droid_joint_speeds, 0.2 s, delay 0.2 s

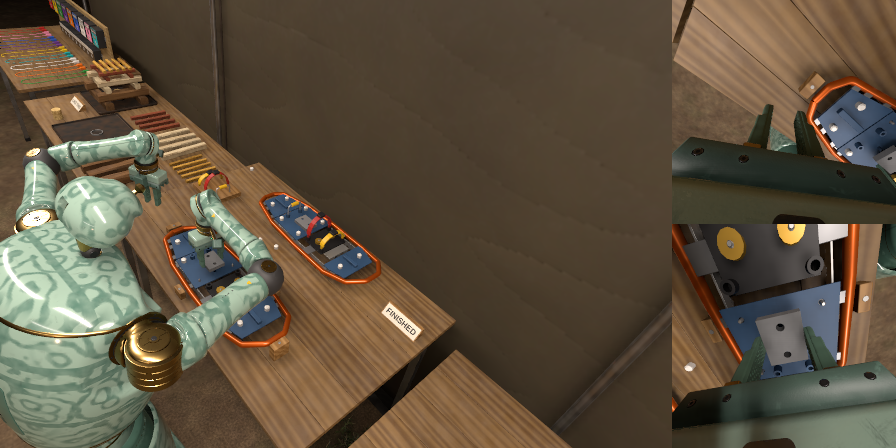R joints 99 0 -80 89 -139 124 142, 459 72 891, 0 0 -100, -99 12 0, 51. L joints 110 74 -81 115 143 -129 -72, 453 370 953, 0 1 -100, 34 -94 -1, 29. Torso joints 204. Base. Camera -77 -744 1829, 64 45 -62, 65 -75 12

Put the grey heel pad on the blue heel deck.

[-0.08, -0.02, -0.03, -0.06, -0.02, -0.04, 0.02, 0.63, 0.00, 0.00, 0.00, 0.00, 0.00, 0.00, 0.00, 0.73, 0.000, 0.000, 0.000, 0.00]
